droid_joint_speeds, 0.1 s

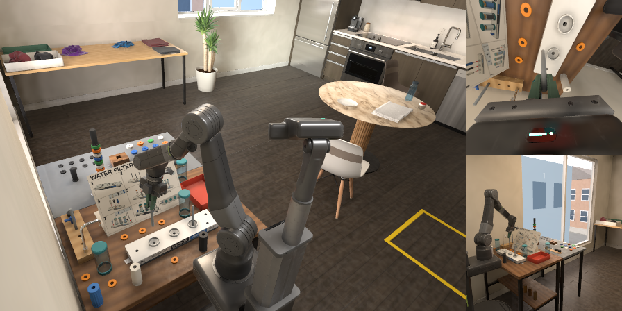R joints -28 28 97 19 55 82, 429 193 220, -11 25 -96, -91 -42 0, 11. Torso joints 479. Base. Camera -510 480 1141, 66 -50 -56, -55 -83 8

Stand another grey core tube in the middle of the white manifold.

[0.44, -0.23, 0.56, 0.12, -0.34, -0.05, 1.00, 0.000, 0.000, 0.000, 0.00]
